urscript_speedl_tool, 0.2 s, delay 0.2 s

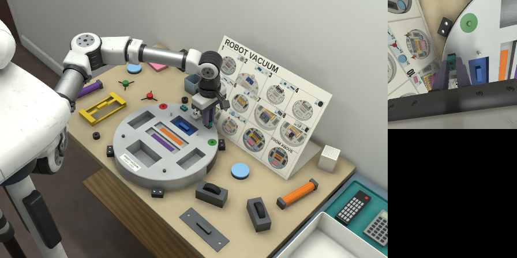R 45 1017 1029, 0 100 0, -71 0 -70, 15. Base. Camera 1906, 0 72 70, 100 0 0

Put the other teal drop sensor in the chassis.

speedl(in_tool([0.001, -0.001, 0.022, 0.00, 0.00, 0.00]), a=5)
rq_move(239)
set_base([0.000, 0.000, 0.00])
